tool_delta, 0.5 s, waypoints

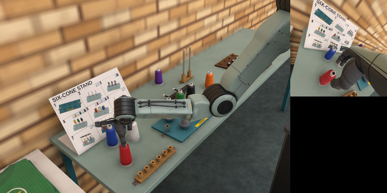R -142 696 832, -1 100 3, -17 -4 99, 62, tips 20 16 149, 31 96 150, 8 97 150, -14 48 79. Base. Camera 1667, -3 52 86, 100 7 0

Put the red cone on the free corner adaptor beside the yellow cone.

R501500511500500500493t500503500i500497500m500497500r500500500 B500500500
